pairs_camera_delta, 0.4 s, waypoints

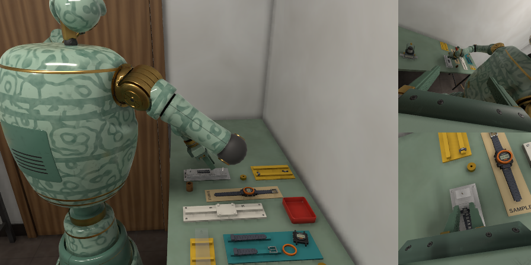R 50 128 1232, 53 74 41, 7 44 -89, 22. L -443 -302 1278, 80 49 -33, -39 1 -92, 110. Base. Camera 1499, 0 -90 -43

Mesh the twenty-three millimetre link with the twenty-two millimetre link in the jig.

R: position x=-5 y=+12 z=+4 rotation rx=-0.2 ry=+0.0 rz=+0.1 grip=-3 | L: position x=+0 y=+0 z=-1 rotation rx=+0.1 ry=-0.1 rz=-0.1
